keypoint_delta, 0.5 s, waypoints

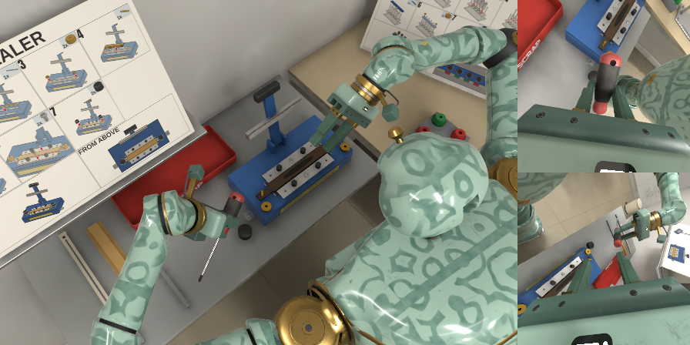R 136 821 530, -60 62 -51, -60 -77 -22, 46. L -63 935 411, 47 82 33, 82 -27 -50, 32. Base. Camera 1096, 1 87 49, 100 -1 0

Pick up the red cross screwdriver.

L588467549514476513574456491 B500500500
